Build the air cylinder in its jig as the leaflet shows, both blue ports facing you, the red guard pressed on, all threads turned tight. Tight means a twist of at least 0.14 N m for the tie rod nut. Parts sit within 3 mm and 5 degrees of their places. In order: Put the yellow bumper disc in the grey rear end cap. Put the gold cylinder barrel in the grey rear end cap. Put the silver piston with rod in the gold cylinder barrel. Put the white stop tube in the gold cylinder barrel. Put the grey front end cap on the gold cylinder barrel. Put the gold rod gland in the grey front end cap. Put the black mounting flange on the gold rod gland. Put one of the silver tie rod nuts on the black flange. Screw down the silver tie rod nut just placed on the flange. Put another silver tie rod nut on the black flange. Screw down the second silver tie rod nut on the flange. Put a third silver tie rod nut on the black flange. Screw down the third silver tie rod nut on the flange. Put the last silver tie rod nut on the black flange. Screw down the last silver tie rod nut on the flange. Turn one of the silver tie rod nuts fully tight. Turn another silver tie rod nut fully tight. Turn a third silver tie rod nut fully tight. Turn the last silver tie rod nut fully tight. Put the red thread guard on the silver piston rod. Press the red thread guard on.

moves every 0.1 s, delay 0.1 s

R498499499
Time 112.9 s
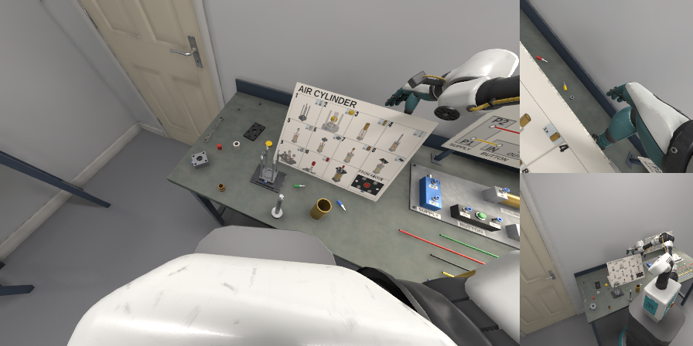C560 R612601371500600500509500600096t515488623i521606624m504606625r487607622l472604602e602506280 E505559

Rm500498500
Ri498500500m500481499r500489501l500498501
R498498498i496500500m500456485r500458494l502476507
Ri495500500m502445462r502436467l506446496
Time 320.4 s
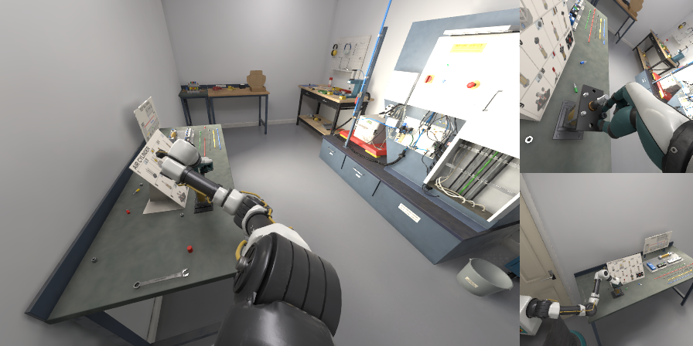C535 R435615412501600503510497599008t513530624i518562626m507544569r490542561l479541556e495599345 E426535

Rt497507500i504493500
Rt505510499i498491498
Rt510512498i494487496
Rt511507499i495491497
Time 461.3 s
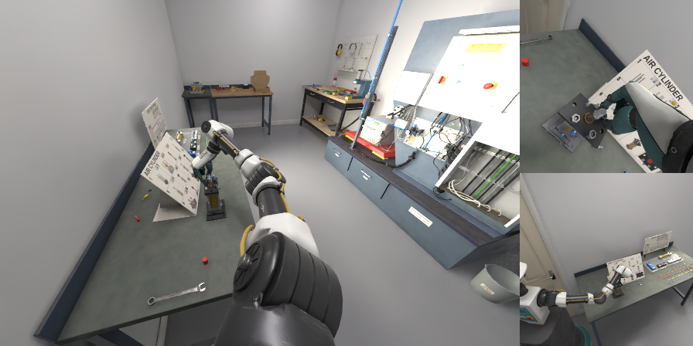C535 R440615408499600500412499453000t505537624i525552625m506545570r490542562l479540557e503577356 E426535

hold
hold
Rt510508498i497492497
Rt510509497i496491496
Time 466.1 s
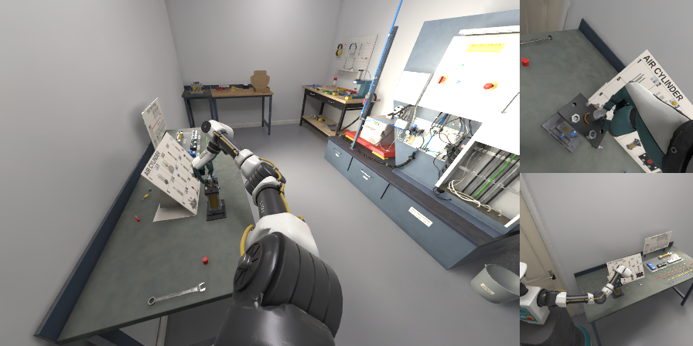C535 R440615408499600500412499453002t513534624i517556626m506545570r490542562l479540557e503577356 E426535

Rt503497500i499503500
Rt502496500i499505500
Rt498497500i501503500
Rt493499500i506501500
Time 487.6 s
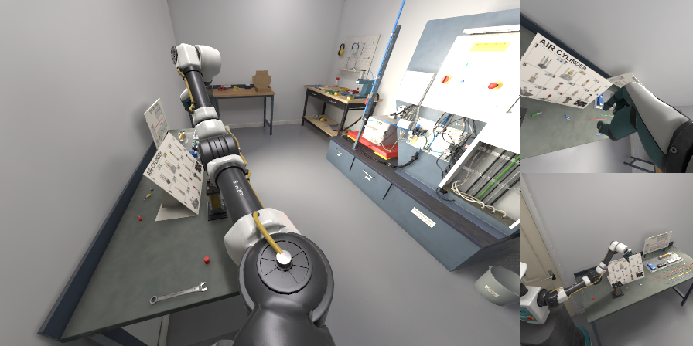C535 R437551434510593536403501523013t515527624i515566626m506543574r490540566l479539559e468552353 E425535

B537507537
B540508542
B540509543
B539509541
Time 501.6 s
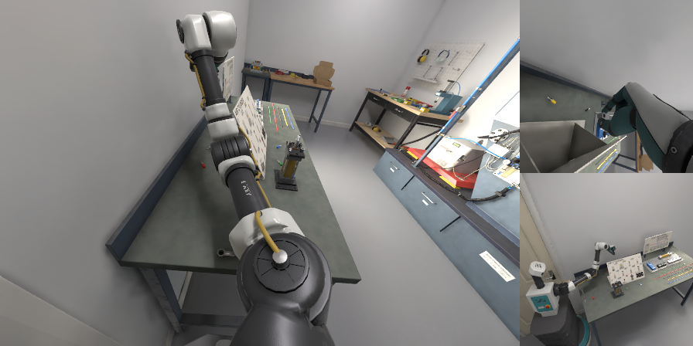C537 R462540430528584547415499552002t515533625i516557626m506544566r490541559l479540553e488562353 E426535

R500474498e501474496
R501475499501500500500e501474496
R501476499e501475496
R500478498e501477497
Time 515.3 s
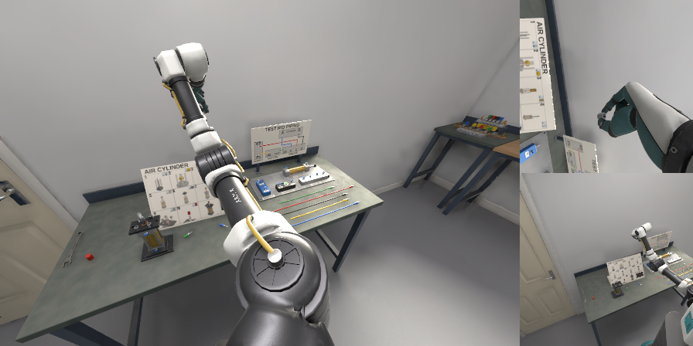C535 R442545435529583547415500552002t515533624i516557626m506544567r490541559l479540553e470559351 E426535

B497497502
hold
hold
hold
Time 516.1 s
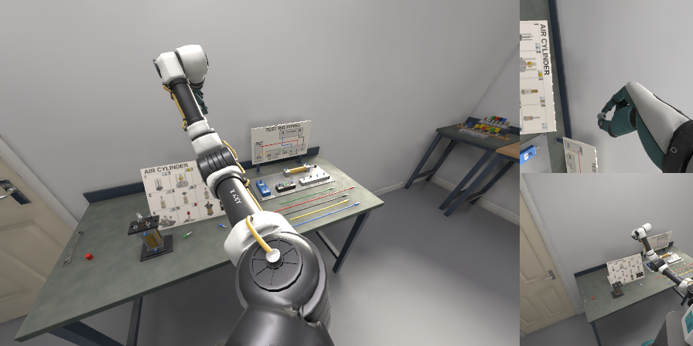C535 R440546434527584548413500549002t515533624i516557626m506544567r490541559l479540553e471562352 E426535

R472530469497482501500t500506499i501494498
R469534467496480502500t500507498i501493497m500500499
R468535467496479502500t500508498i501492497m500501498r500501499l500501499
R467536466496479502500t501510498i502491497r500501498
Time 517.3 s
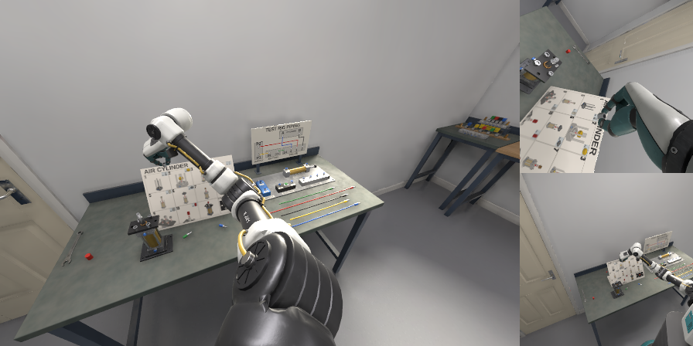C535 R400591397485591539405498470003t514533624i516557625m507545563r490543557l478542551e484589348 E426535

R475536464496480501500m500499503r500499502l500499502
R476537463496480500500t501505499i501494498
R477537462497480500500
R478536461497480500500
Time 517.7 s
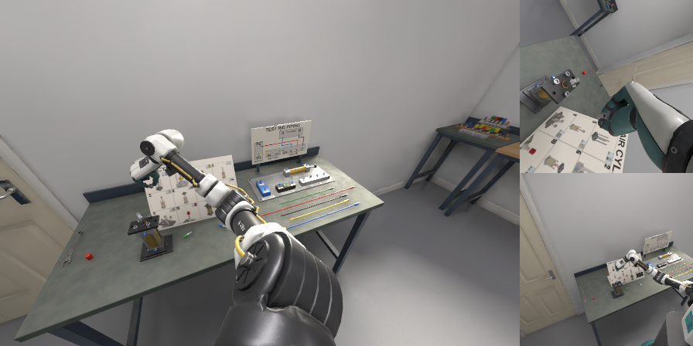C535 R389607383475593529417495445002t514533625i516557626m507544566r490542558l478541553e478596342 E426535

R480534463497481500500
R482530465497482500500
R488522474498487499500
R493513482499491499500
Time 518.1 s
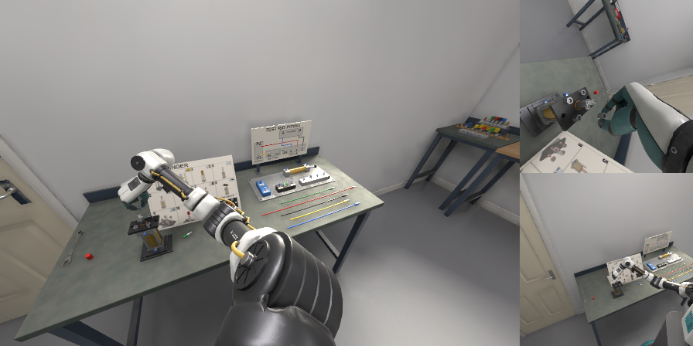C535 R381621369469593518433493426002t514533625i516557626m507544566r490542559l478541553e470600336 E426535

R497505491
hold
hold
hold
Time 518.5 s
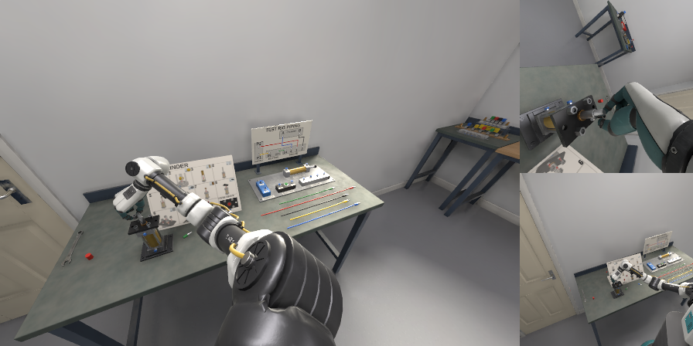C535 R380624366469594516437493422002t514533625i516557626m507544566r490542559l478541553e469601334 E426535

hold
hold
Rt502506498m500500501r500500501l501500501
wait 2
R502501499501500499500
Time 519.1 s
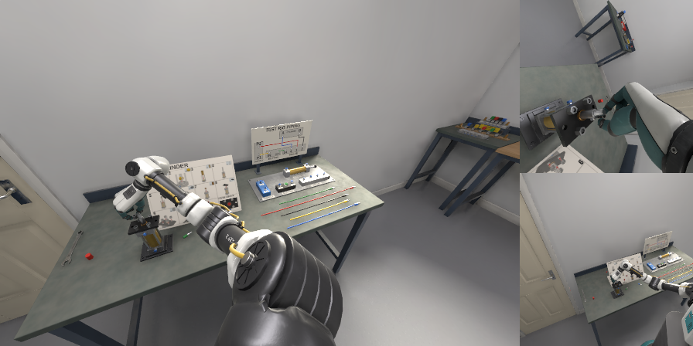C535 R380624366469594516437492423002t515533625i516557626m507544567r490542559l479541554e469601334 E426535

R503504500502500499500
R503506500503500498500
R502506500
R501505498
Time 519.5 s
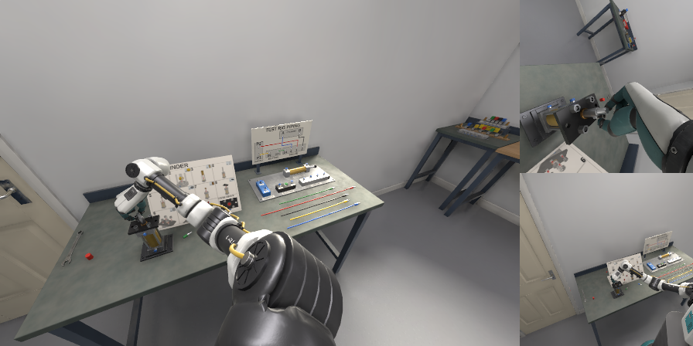C535 R380626367471594518437496422002t515533625i516557626m507544567r490542560l479541554e469602334 E426535

R501504498
R501502498
hold
hold
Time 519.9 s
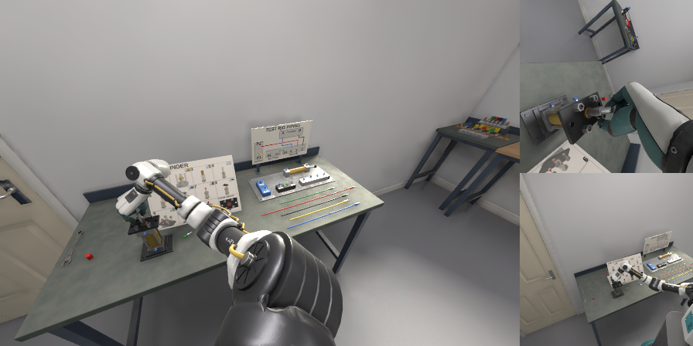C535 R380628367471594519437496422003t515533625i516557626m507544567r490542560l479541554e469602333 E426535

Rt501504499i501496499
Rt500501500i500499500
Rt500499500i500501500
Rt500497500i499503500
Rt500495500i499505500
Rt500494500i499508500m500500502r500500502l500500502
Rt500498500i499506500m500499504r500500503l500500503
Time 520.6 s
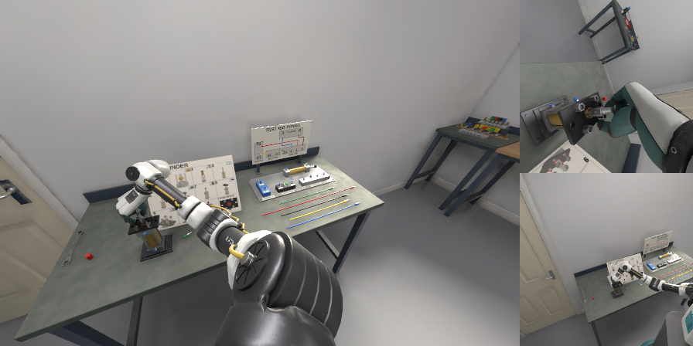C535 R381628367471594519437496422010t515528625i515562626m507544568r490542560l479541554e469602333 E426535

hold
Ri500501500m500499504r500500502
R501498499499501499500m500500502r499500502l500500502
R500498499498502497500m500500502
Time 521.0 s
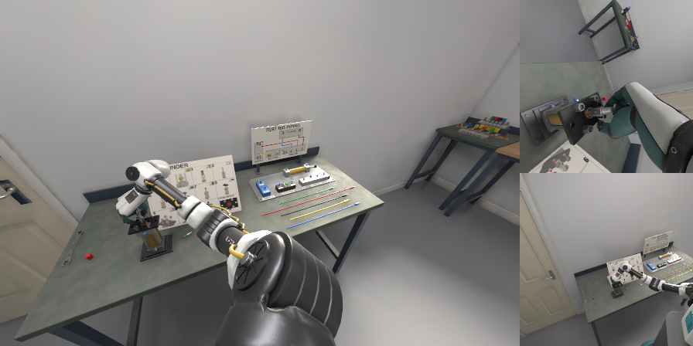C535 R381628367472594518437496423011t515528625i515566626m507543572r490542563l478540557e469602333 E426535

R499497499496503494500m499501502
R499497500494504491500r500499501l500499501
R499498501492506489500
R499498501491507488500
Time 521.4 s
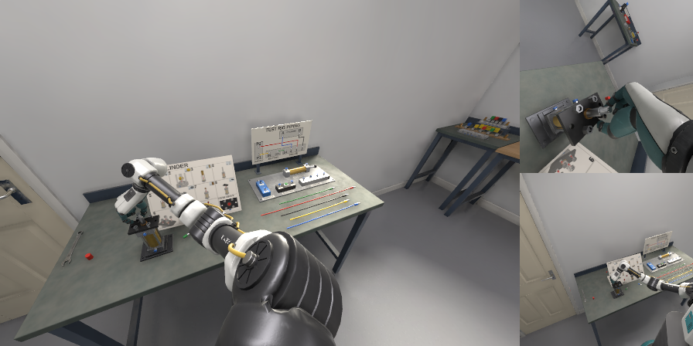C535 R380628367483598512432497427012t515528625i515566626m506543574r490541565l478540559e462597332 E426535

R499498500491507488500r500499501
R499497500492506489500
R500498499494504492500
R500497498497502495500
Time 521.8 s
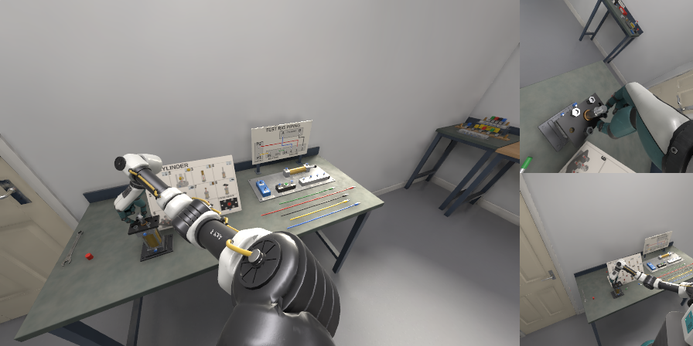C535 R380628367497600502426499432012t515528625i515566626m506544574r490540566l478539559e456591332 E426535

R501498498499501498500
hold
R502498499
hold
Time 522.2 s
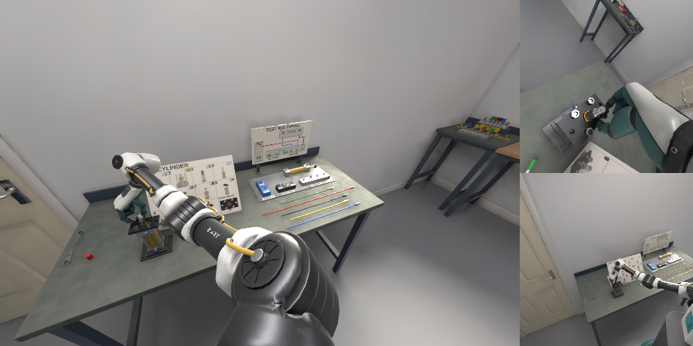C535 R380628367500600500426500433012t515528625i515566626m506544574r490540566l478539559e453587331 E426535

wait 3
Rt500506500i500494500
hold
Rt500506500i500493500
Rt500506500i501493500
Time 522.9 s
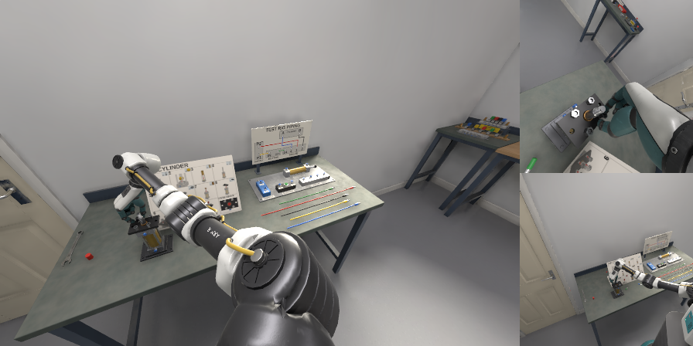C535 R380628367500600500426500433006t515532625i515562626m506544574r490540566l478539559e453587331 E426535

Rt500501500i501493500
Rt501503499i501496499
Rt501508497i501492496m500500498r500500499l501500499
Rt501513496i502489495m501500497r500500497l501500497
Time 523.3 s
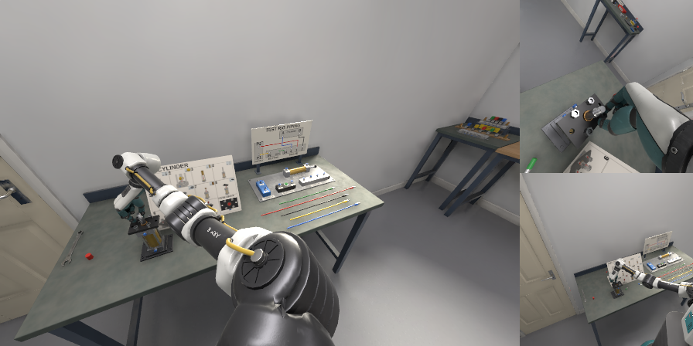C535 R380628367500600500426500433003t515533625i516558627m506544574r490540566l478539559e453587331 E426535

Rt501513496i502488496
Rm500500497r500500497
Ri502488496m500500497r500500497l501501498
Rm500500497l501501498
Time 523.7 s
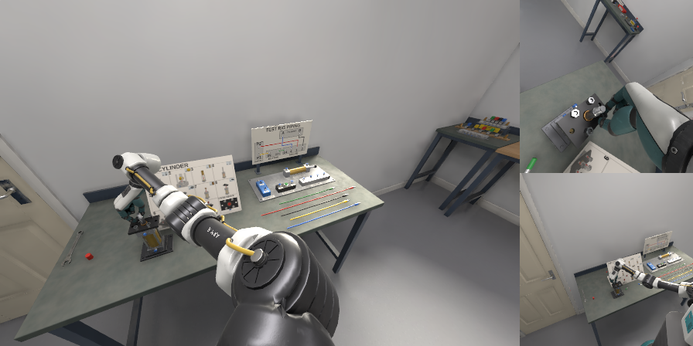C535 R380628367500600500426500433001t515535624i516558626m506544571r490540562l479540556e453587331 E426535

Rm500500497r500500497l501501498
Rm500500497r500501497l500500498
hold
Rt502512496m500500497r500501497l500500498
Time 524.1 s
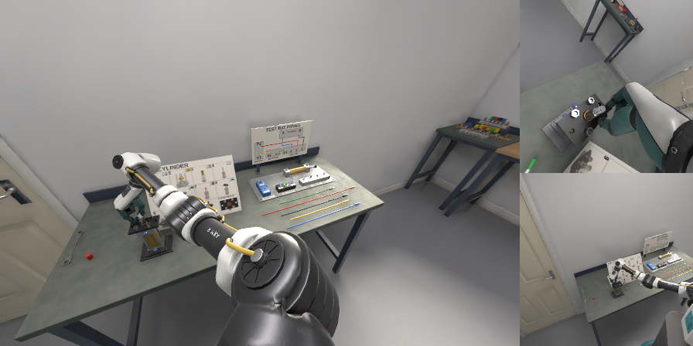C535 R380628367500600500426500433001t515535624i516557626m506544567r490541559l479541553e453587331 E426535

hold
hold
Rm500501498r500501499l500501499
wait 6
R502497498
hold
hold
Rt501511497i501489497m500500501r500500501
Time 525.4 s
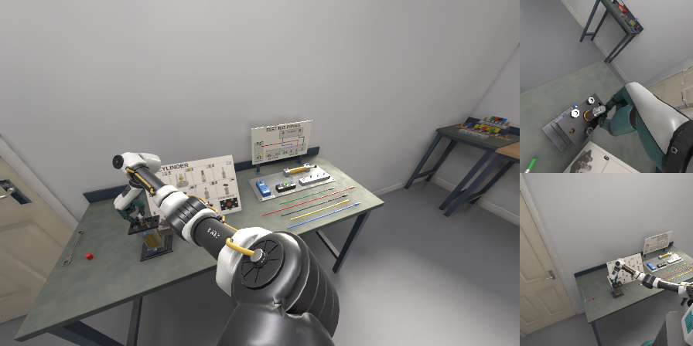C535 R381628367500600500426500433002t515535624i516558626m507545563r490542556l478542551e453588331 E426535

Rt500500499i500500499m500500502l500500501
Rt500495500i501505500m500500503r500499502l500499502
Rt497496500i504504500r500499502
Rt493499500i507501500m500500502r500499503l501499502
Rt489503500i509497500m500500502l501500502
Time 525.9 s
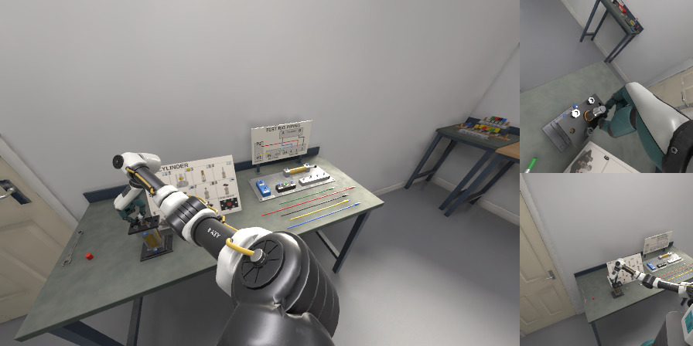C535 R381628367500600500426500433007t514531624i517561626m507545566r490541558l478541553e453588331 E426535

Rt490506500i508494500r500500502
Rt497507500i504493500m500500502
Rt504509499i498491498r500500501l500500501
Rt510512498i495488496
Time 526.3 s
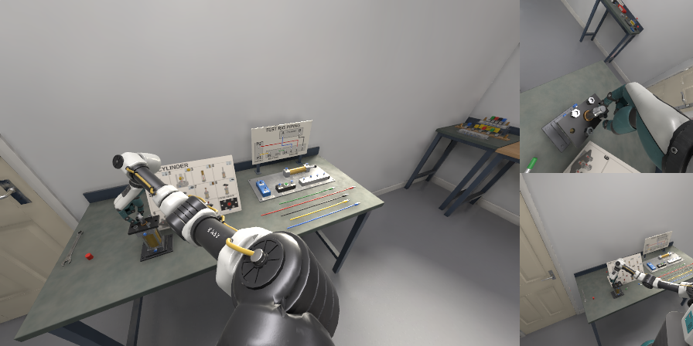C535 R381628367500600500426500433000t504537624i527555626m507545568r490541561l479541555e453588331 E426535

Rt512508499i495491497r500500501
hold
Ri496492497m500500501
Rt510508497i496491496l500500501
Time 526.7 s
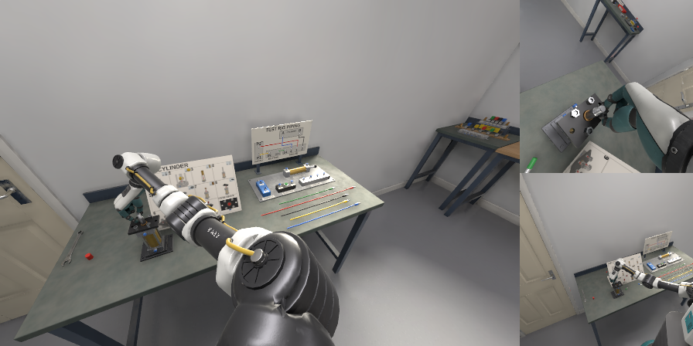C535 R380628367500600500426500433000t508538625i524554626m507545569r490541562l478541556e453588331 E426535

Rt510509497i496491496
Rt510510496i496490495
Rt509512496
Ri497489496
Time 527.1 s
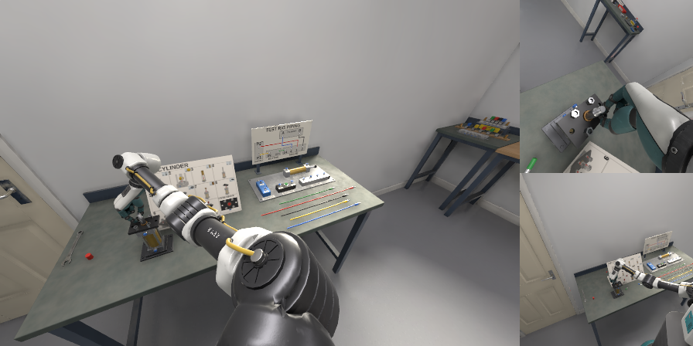C535 R381628367500600500426500433000t511535625i520556626m506545570r490541562l478541556e453588331 E426535

Rt508513496r500500501
Rt504500500i498501500
Rt502497500i499502500
Rt501495499i500504499
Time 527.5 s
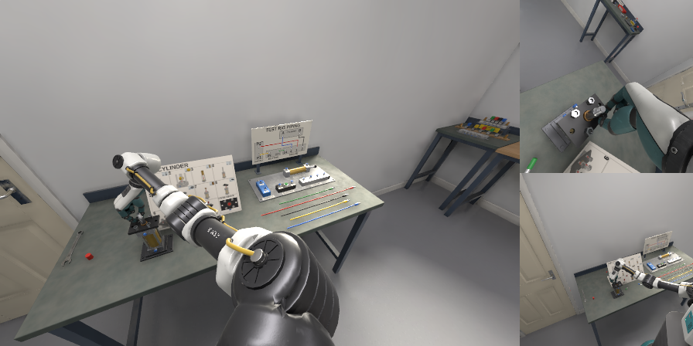C535 R381628367500600500426500433003t516534625i516559626m507545570r490541563l478541556e453588331 E426535

Rt499496499i501503499
Rt494499500i505501500
Rt489503500i509498500
Rt488506500i510495500
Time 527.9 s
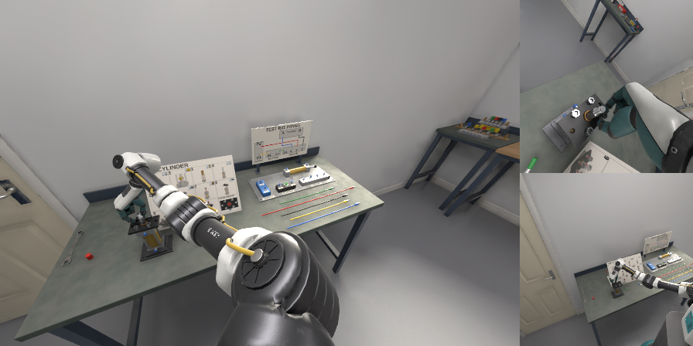C535 R381628367500600500426500433008t512530624i519562626m507545570r490541563l478541556e453588331 E426535

Rt493507500i507494500
Rt501508499i501492499
Rt508511499i496489498
Rt511511498i494488496
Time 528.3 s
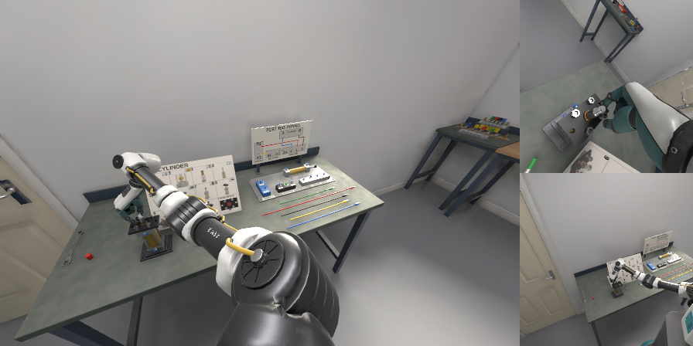C535 R381628367500600500426500433000t504537624i527555626m507545570r490541563l478541556e453588331 E426535

Rt511506499i496492497
Rt510506499i496493497
Rt510507498
Rt510509497i496492496
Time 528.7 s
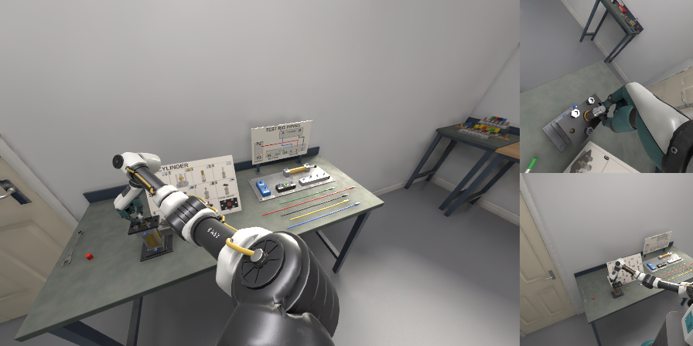C535 R381628367500600500426500433000t507538625i524554626m507545570r490541563l478541556e453588331 E426535

Rt510510497i496491496
Rt510511496
Rt510512496i497489496
hold
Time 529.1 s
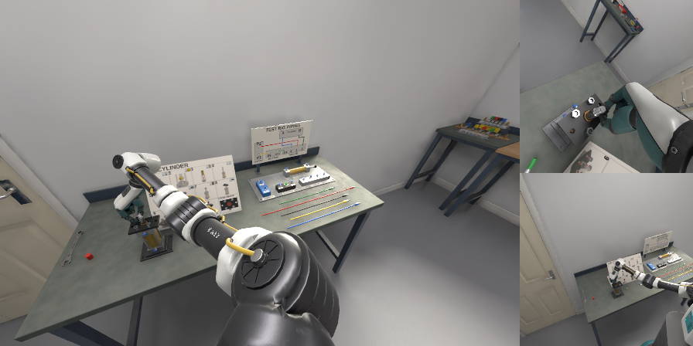C535 R381628367500600500426500433000t510536625i520556626m507545570r490541563l478541556e453588331 E426535

hold
Rt503499500i498501500
Rt502496500i498504500
Rt501496499i499504499
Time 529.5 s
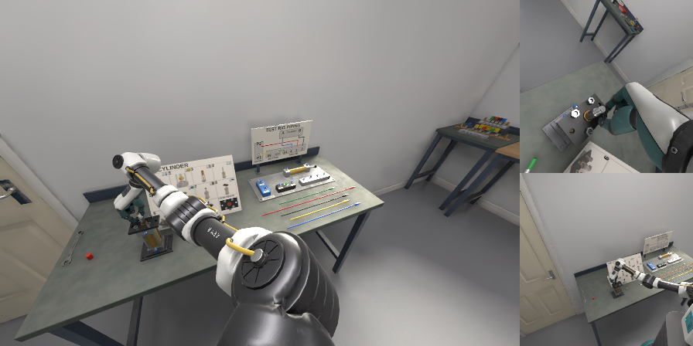C535 R381628367500600500426500433003t515534625i516559626m507545570r490541563l478541556e453588331 E426535

Rt497497499i504503499
Rt491500500i508500500
Rt489504500i511496500
Rt490506500i509494500
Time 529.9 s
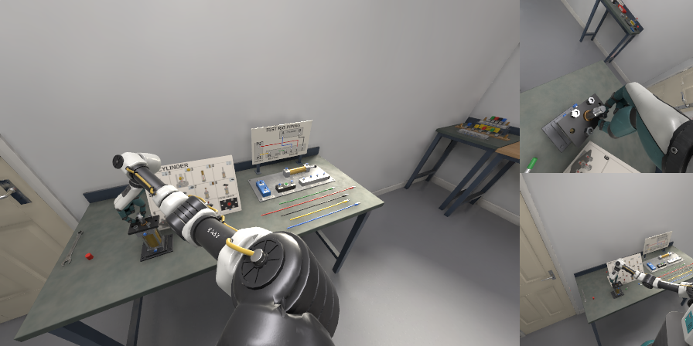C535 R381628367500600500426500433008t512531624i519562626m507545570r490541563l478541556e453588331 E426535

Rt498508499i503493499
Rt505510499i497490498
Rt510512499i494488497
Rt511507500i495492498
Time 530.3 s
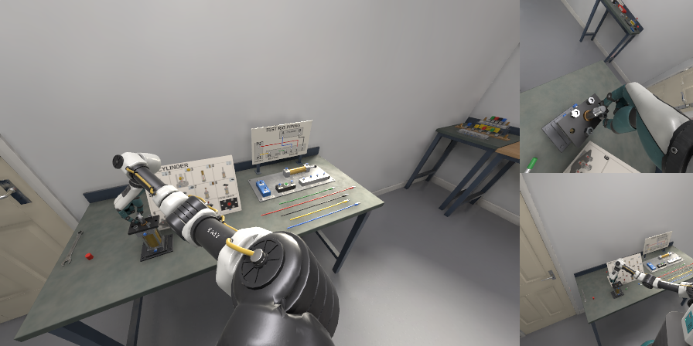C535 R381628367500600500426500433000t505538624i526554625m507545570r490541563l478541556e453588331 E426535

Rt510506499
Rt510507498
Rt510509497i497491496
Ri496491496
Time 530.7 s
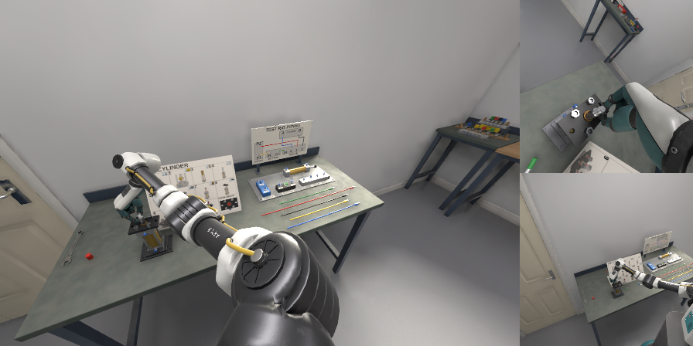C535 R380628367500600500426500433000t508537625i523554626m507545570r490541563l478541556e453587331 E426535

Rt510511496
Ri497489496
Rt509513495i498488495
hold
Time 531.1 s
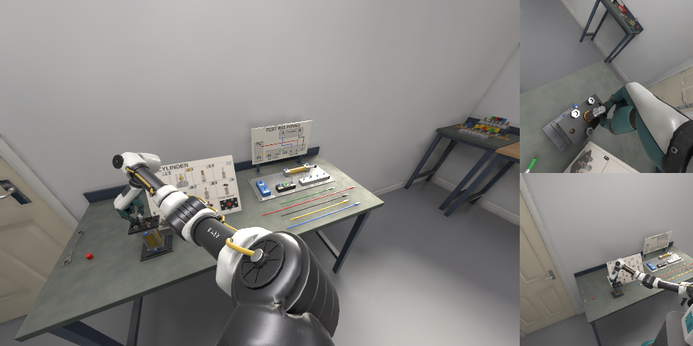C535 R381628367500600500426500433001t512535625i519557626m507545570r490541563l478541556e453588331 E426535

Rt504500500i498501500
Rt503497500i499503500
Rt502496500i499505500
Rt499497499i502503499
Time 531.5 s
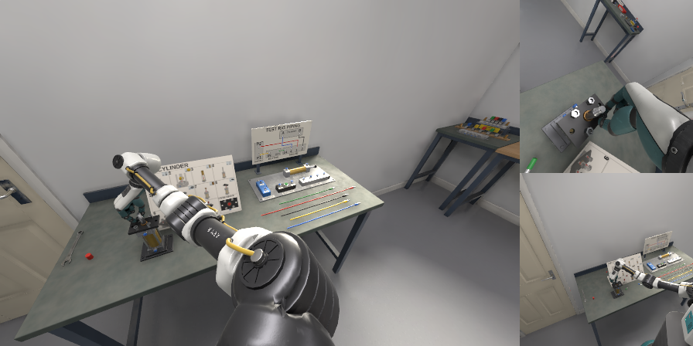C535 R381628367500600500426500433005t516533625i516560626m507545570r490541563l478541556e453588331 E426535

Rt493499500i506501500
R501498498t489503500i510497500
Rt489506500i510495500
Rt494507499i505493499
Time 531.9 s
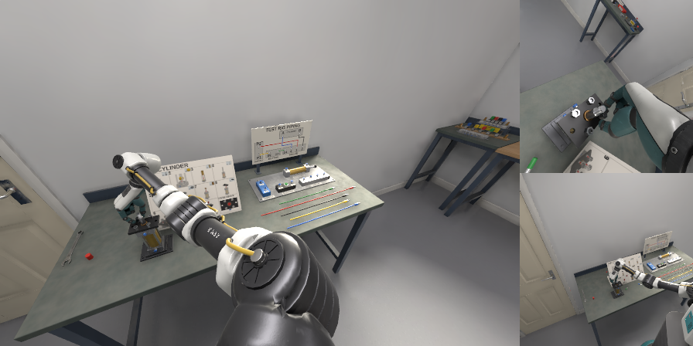C535 R381628367500600500426500433006t507532625i524560626m507545570r490541563l478541556e453588331 E426535

Rt502509499i499491498
Rt509511499i495488497
Rt510511499i494488497
Rt511506499i496493498
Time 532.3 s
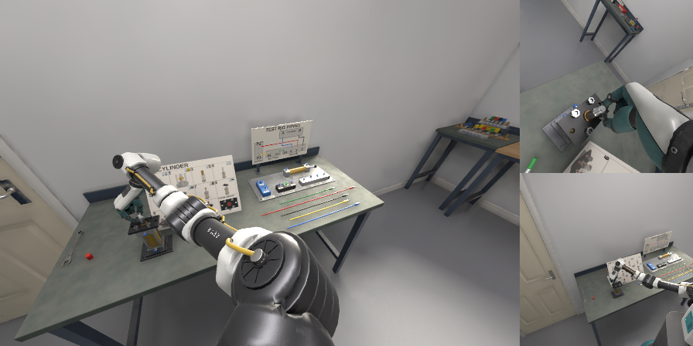C535 R381628367500600500426500433000t506539624i526553625m507545570r490541563l478541556e453588331 E426535

Ri496493497
Rt511508498
Rt510509497i496491496
Rt510510496
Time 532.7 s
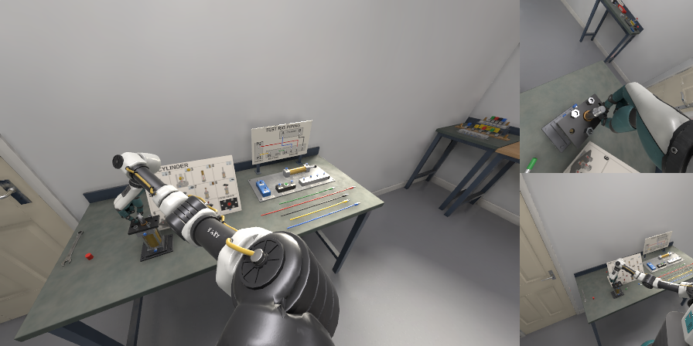C535 R380628367500600500426500433000t508537625i523554626m507545570r490541563l478541556e453587331 E426535

Rt510511496i497490496
Ri497489496
Rt509513496
hold
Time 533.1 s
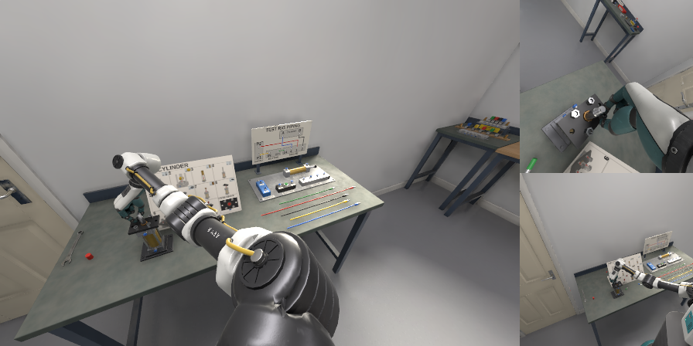C535 R380628367500600500426500433001t512535625i519557626m507545570r490541563l478541556e453588331 E426535

Rt503499499i499502499
Rt501496499i500505499
Rt499496499
Rt495498500i505502500
